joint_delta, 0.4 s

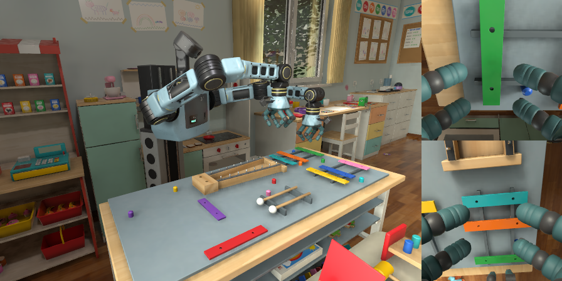R joints 121 1 -110 68 -54 86 95, 486 38 171, 0 0 -100, -82 57 0, 35, tips 19 -24 110, 19 27 111, -19 27 111, -19 -27 111. L joints 100 32 -104 62 -79 87 -92, 598 237 71, 0 0 -100, -50 -86 0, 35, tips 19 24 110, 19 -27 111, -19 -27 111, -19 27 111. Torso joints 540. Base. Camera 701 -904 390, -48 84 -27, 87 49 -4

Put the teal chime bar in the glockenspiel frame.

R426470526461432493140491t500506498i500493496m500493496r500507496 L500500500500500500500491t500495498i500507496m500507496r500493496 B500500500
